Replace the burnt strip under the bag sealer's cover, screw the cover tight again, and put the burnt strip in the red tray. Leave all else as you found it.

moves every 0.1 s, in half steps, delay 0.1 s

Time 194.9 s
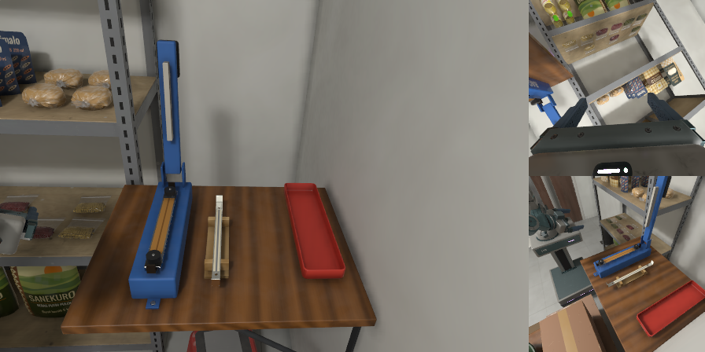C532 R395591364455533583414458470110e357511310

hold
B505500500
B519500500
B534500500
B543500500
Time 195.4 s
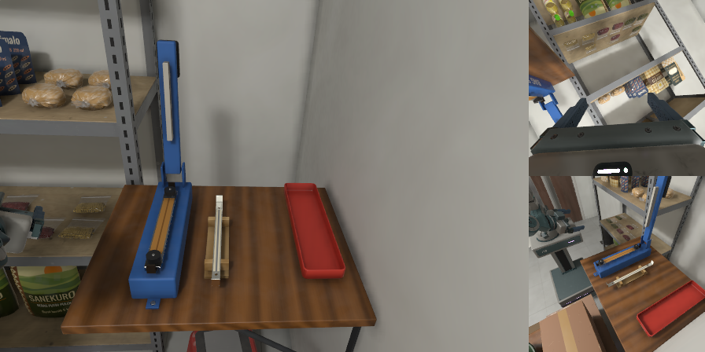C532 R402591365455533583414458470110e365511310

B542500500
B531500500
B514500500
hold
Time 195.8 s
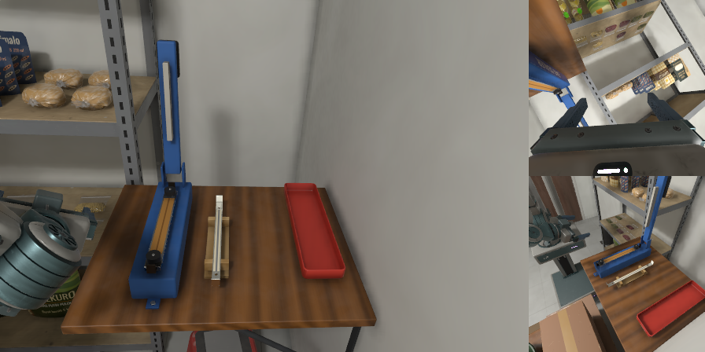C532 R417591366455533583414458470110e379511312

hold
hold
hold
hold
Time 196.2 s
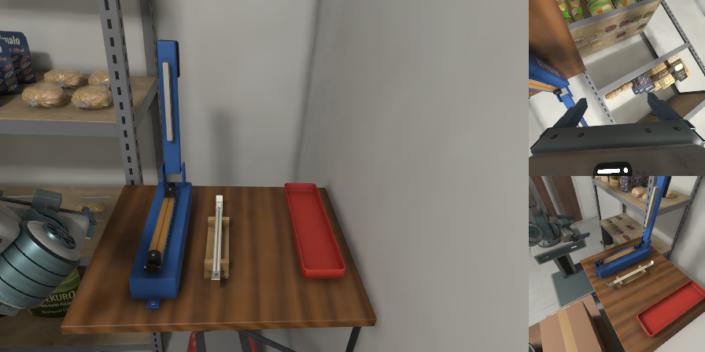C532 R416591366455533583414458470110e378511312

R507504502502496483497
R516510505502494466492
R525512506501490452500
R528514507502486443495
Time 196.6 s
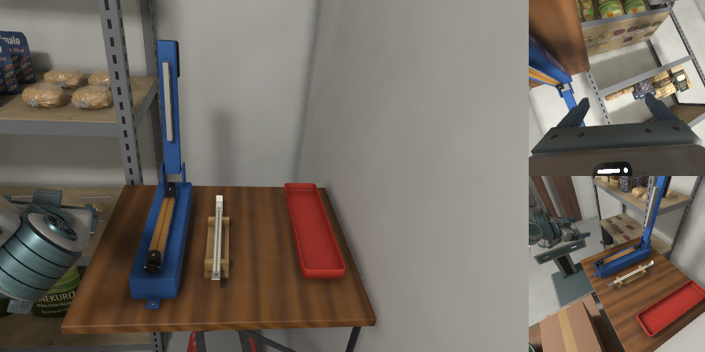C532 R420593367461544581408484464097e376510312

R528516507501482442500
R529514505498482441495
R529514505497480442500
R529514505495476444495
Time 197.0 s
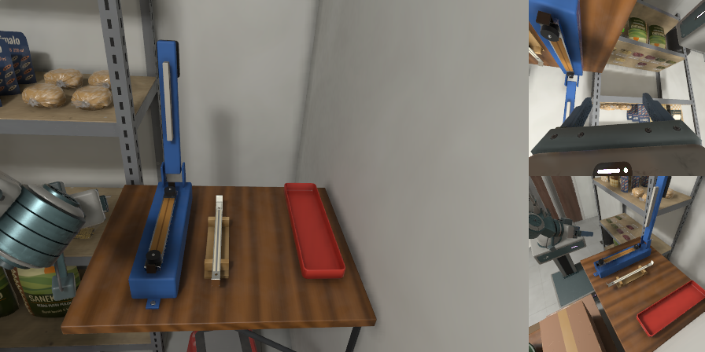C532 R426596368472560575416523450087e372509313

R529514505495474444500
R529514505493472445495
R529514505490470447500
R531514504489470448495
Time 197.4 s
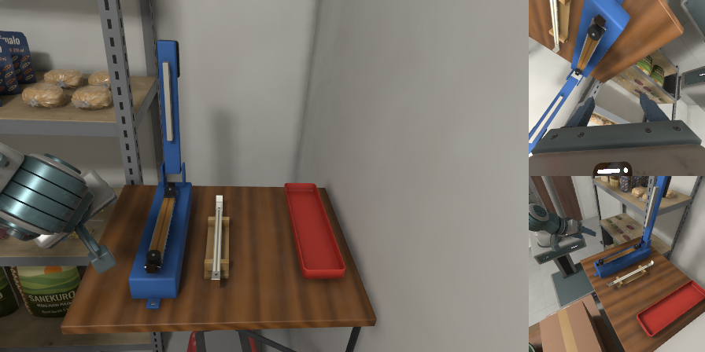C532 R432599369482572567441546434082e370509314

R531514504487468450500
R528512504485466451495
R529512505484464452500
R530512503482462456495
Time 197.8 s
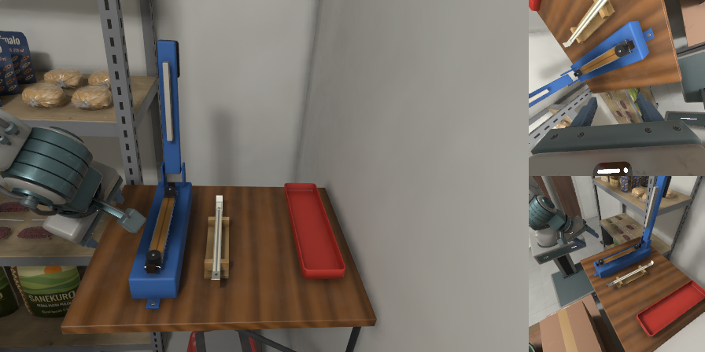C532 R439602370495583555480553418072e368508316

R530512503480460457500
R531512504479460458496
R530512503477460460500
R530512503475460464495
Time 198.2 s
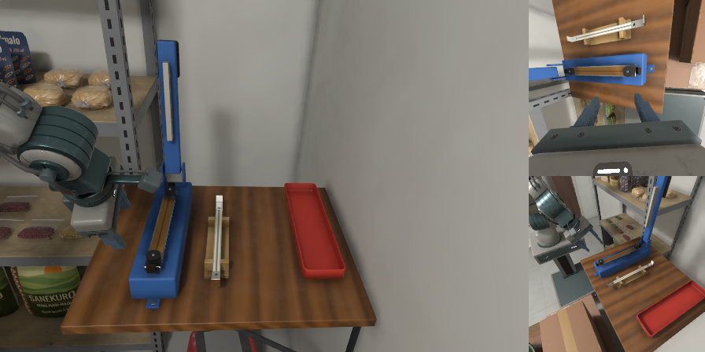C532 R445604371508591541522539410063e369508318

R530510503473458465500
R530510503472458466495
R530510503469458469500
R530508503468458471497
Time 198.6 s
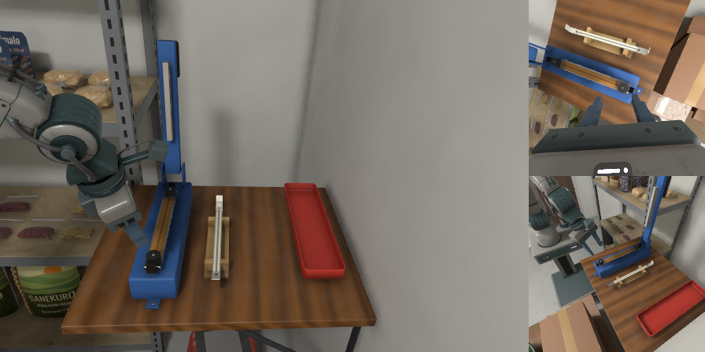C532 R453607372522595523560506420050e371509320

R524506502473464478500
R517506500479474486500
R510504500488486491500
hold
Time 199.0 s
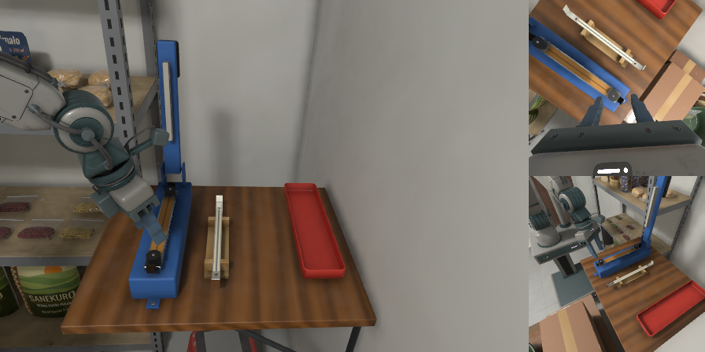C532 R456608372528595515572490432050e373510323

hold
hold
hold
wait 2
R498512501494500509496
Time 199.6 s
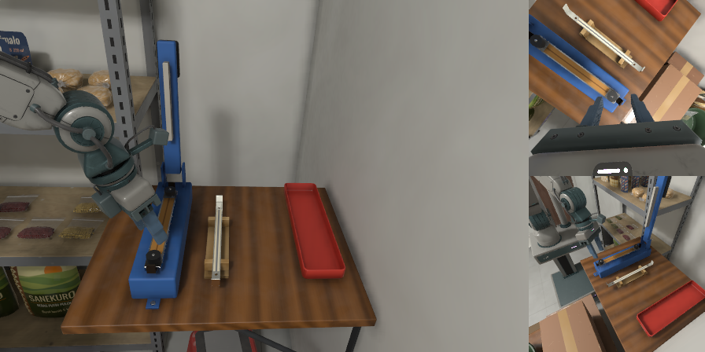C532 R456608372528595515572489431050e373510323

R497524502490500517492
R498534504488500524500
R498536504485500526495
R498536504485500526500
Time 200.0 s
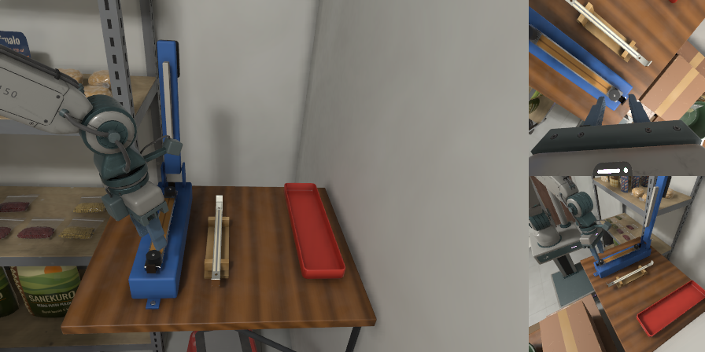C532 R455614373512599507573495432037e383514327

R497534502487500525500
R496530501492500516500
R498528501
R500524500
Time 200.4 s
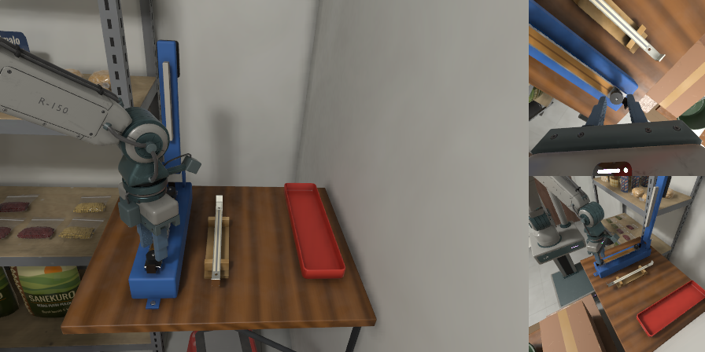C532 R455622374500600500574500432037e391519330

R500518500500500500500
R500510500
hold
hold
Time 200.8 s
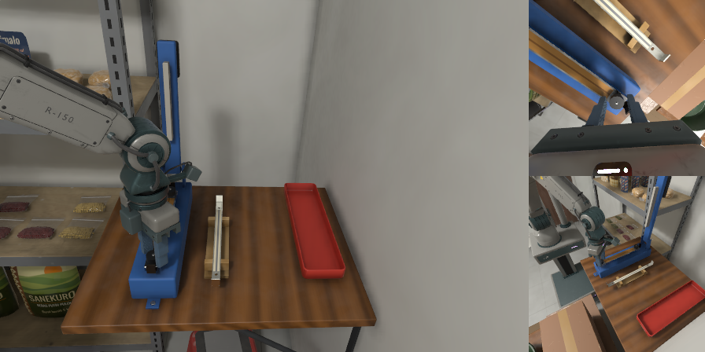C532 R455624374500600500574500432037e392520331

hold
R500500500
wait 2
R500500500500500500479
hold
R500502500
hold
R500502500500476500500
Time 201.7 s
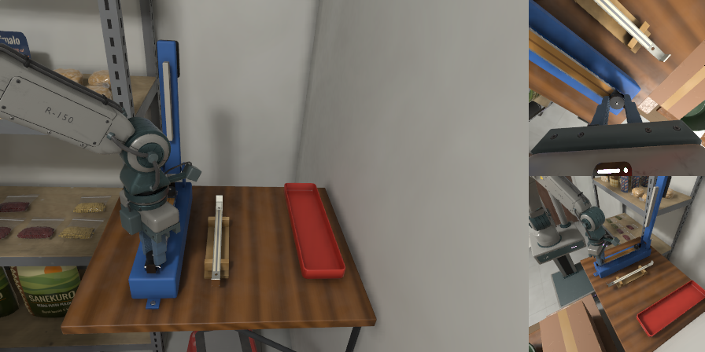C532 R455624374500600500574500432026e392520331

R500502500500432500500
R497502500500402500500
R497502500500392500500
R499502498500390500500
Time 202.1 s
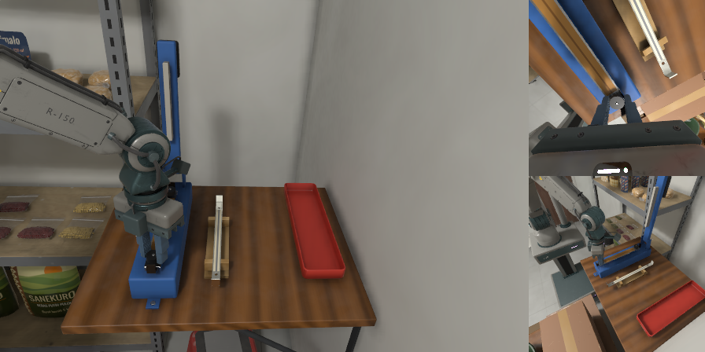C532 R454624374500600500599500489026e394520327

R499502498500390500500
R499502498500390500500
R499500498501390502500
R499500498501414502500
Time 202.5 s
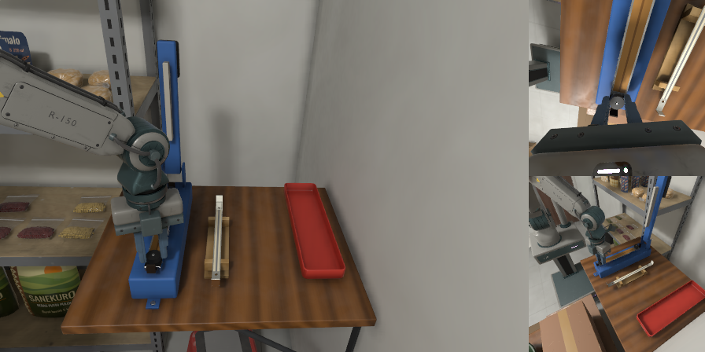C532 R454624374500600500582500557026e397521322

R499500498500460500500
R502502499500514500510
R502502499500568500507
R503502500500600500500
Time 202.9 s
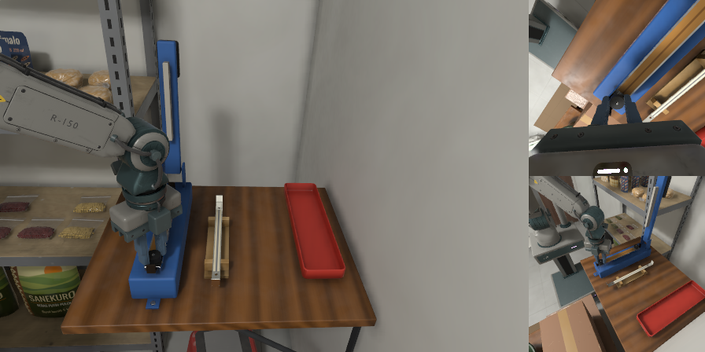C532 R454625373500600500579500561033e397521322

R500498503499608498500
R500498500499608498500
R502500499500608500500
R503500500500608500500
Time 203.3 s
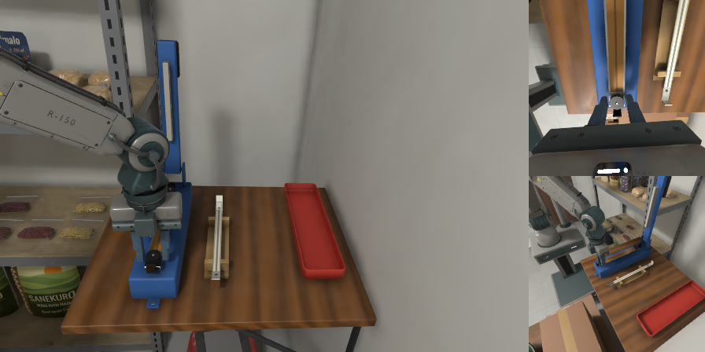C532 R454624374500600500599500484033e394520328

R503500500500608500500
R500500500500584500500
R500500500500540500500
R500500500500486500483
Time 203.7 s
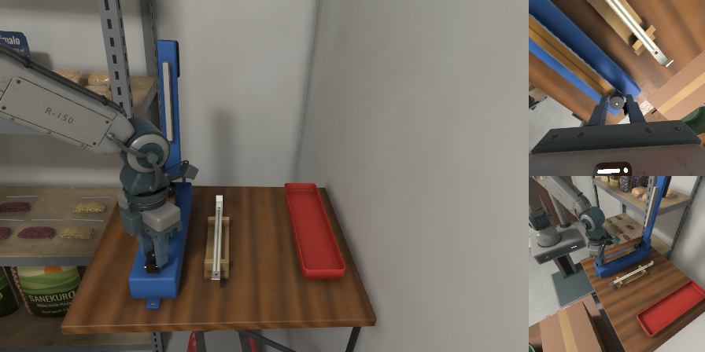C532 R455624374500600500574500433033e392520331

R500500500500432500500
R499500498500400500500
R499500498501392502500
R499500498500392500500
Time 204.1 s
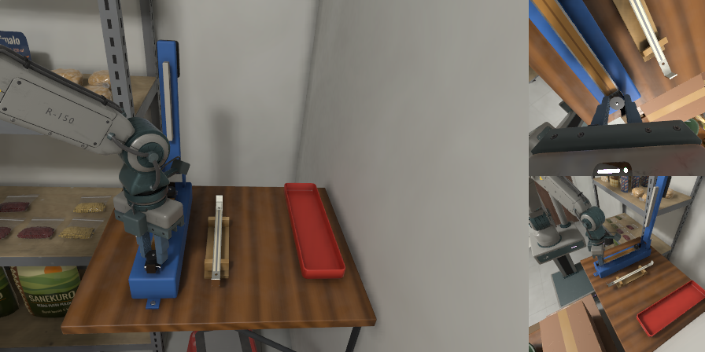C532 R454624374500600500599500490026e394520327

R499500498500392500500
R499500498500392500500
R499500498500392500500
R499500498500416500500
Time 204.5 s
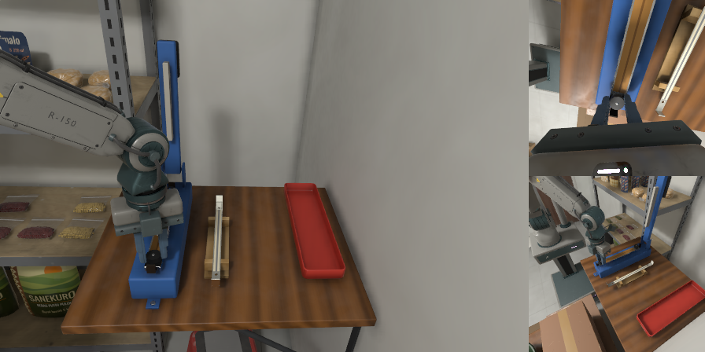C532 R454624374500600500582500558026e397521322

R500500497500460500500
R502500499500514500510
R502500499500566500507
R501500502500598500500
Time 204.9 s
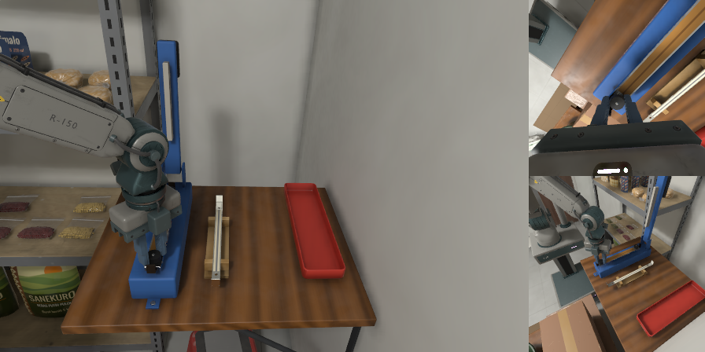C532 R454624373500600500573500569036e397521323

R500498503500608500500
R501500502500610500500
R502500499500610500500
R502500499500608500500
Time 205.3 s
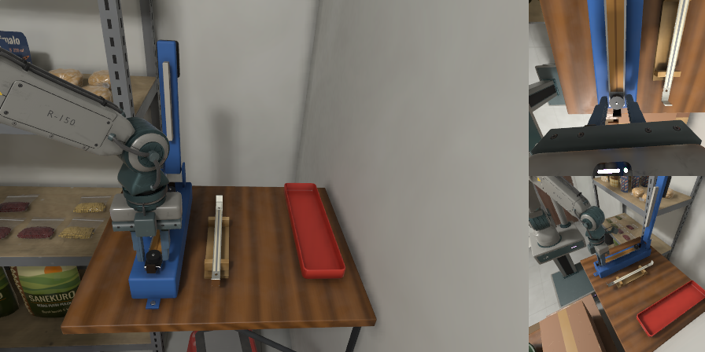C532 R454624374500600500599500484033e394520328

R502498499500608500500
R502500499500584500500
R500500500500540500500
R500500500500486500483
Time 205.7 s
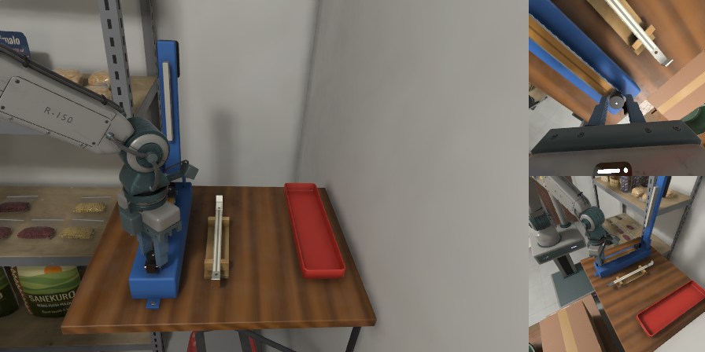C532 R455624373500600500574500433033e392519331

R498500501500432500500
R500500500500400500500
R498500501500392500500
R497500500500392500500
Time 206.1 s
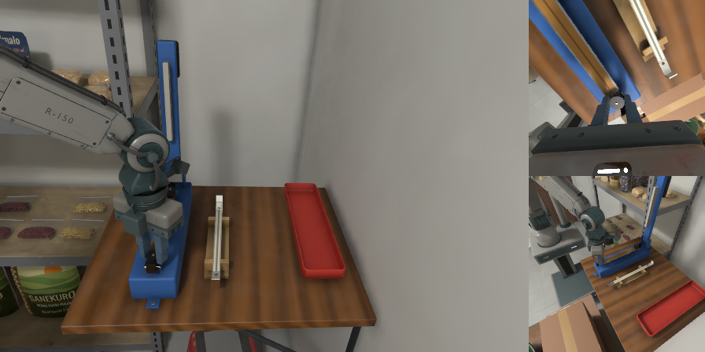C532 R454624374500600500598500480026e394520327

R499500498500392500500
R499500498500392500500
R499500498500392500500
R499500498500416500500
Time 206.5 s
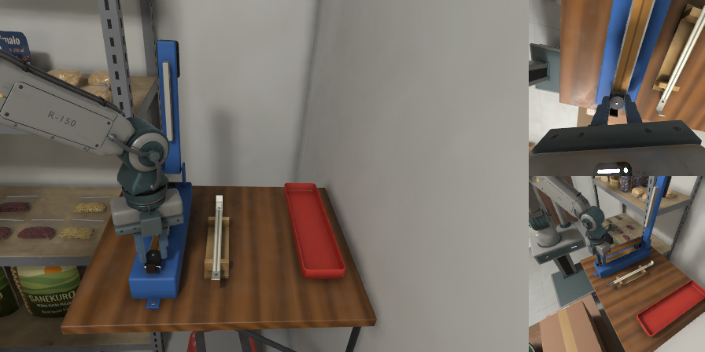C532 R454624374500600500582500557026e397521322

R499500498500458500500
hold
hold
R500500500500546500510
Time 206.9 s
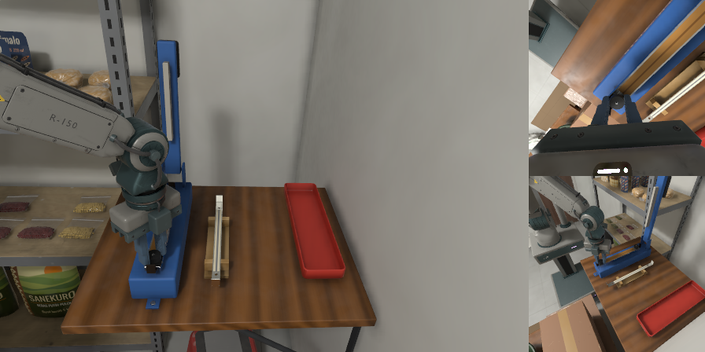C532 R454624374500600500562500578026e398521321

R500500500500592500507
R501500502500608500500
R503500500500608500500
R503500500500608500500
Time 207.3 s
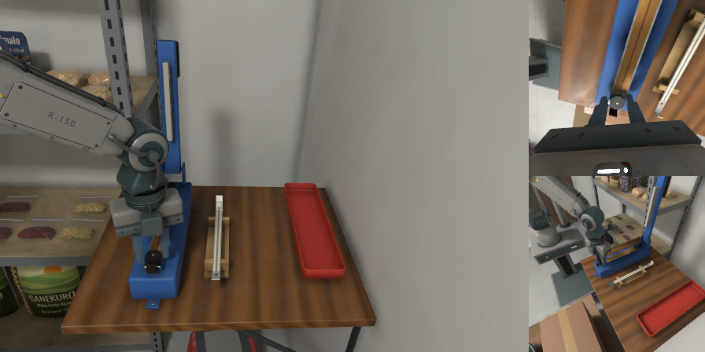C532 R454624374500600500599500515033e395520326

R502498499500608500500
R500498500500608500500
R500500500500602500500
R501500502500564500500
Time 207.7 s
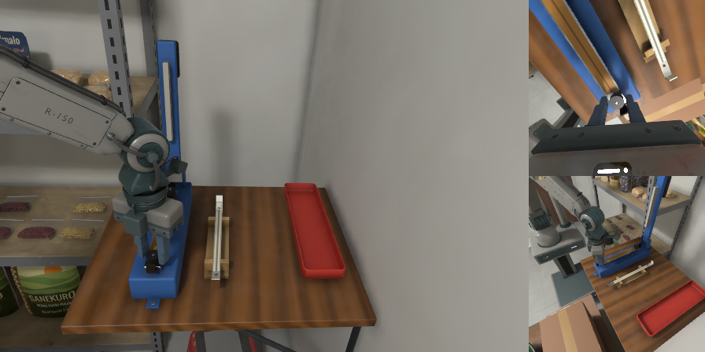C532 R454624374500600500580500440033e392519331

R502500499500514500488
R500500500500456500500
R498500501500412500500
R497500500500396500500
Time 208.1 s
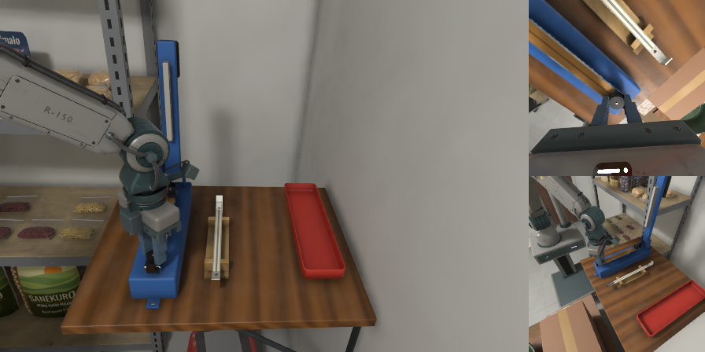C532 R455624374500600500587500451026e393520329

R497500500500392500492
R499500498500392500500
R499500498500392500500
R499500498500392500500
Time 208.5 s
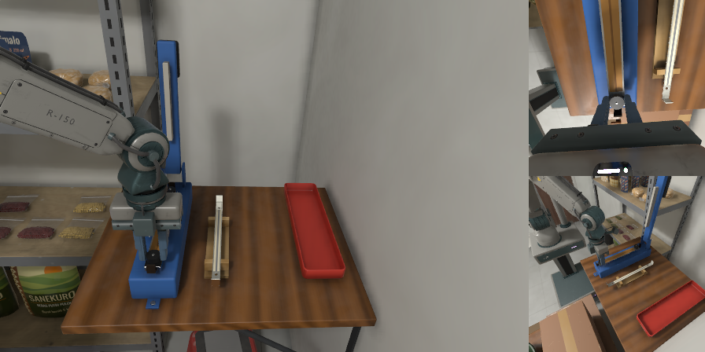C532 R454624374500600500595500530026e396520325

R499500498500398500500
R499500498500436500500
R500500500500486500510
R500500500500542500507
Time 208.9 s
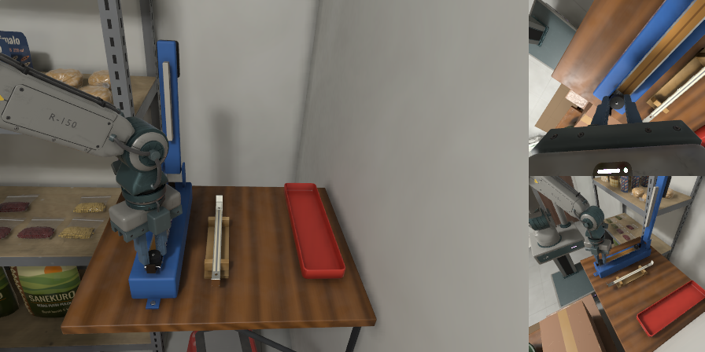C532 R454624374500600500564500577036e397521322

R501500502500586500500
R501500502500606500500
R502500499500608500500
R502500499500608500500
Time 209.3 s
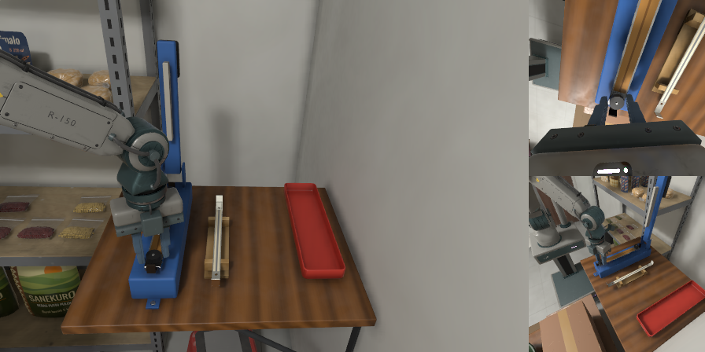C532 R454624374500600500599500515033e395520326

R500500500500608500500
R501500502500608500500
R502500499500602500500
R502498499500564500500
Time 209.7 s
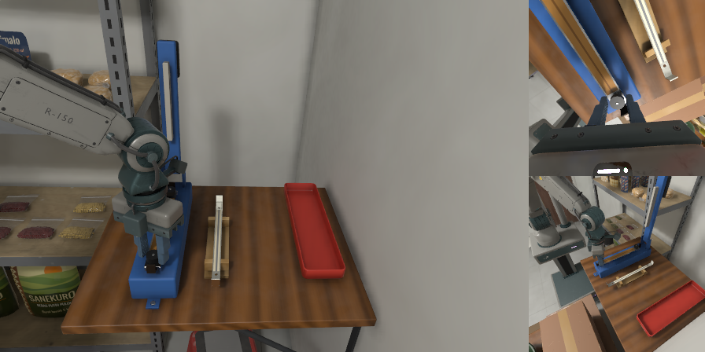C532 R455624374500600500580500440033e392519331

R500498500500514500488
R500500500500456500500
R500502500500412500500
R498502501500396500491
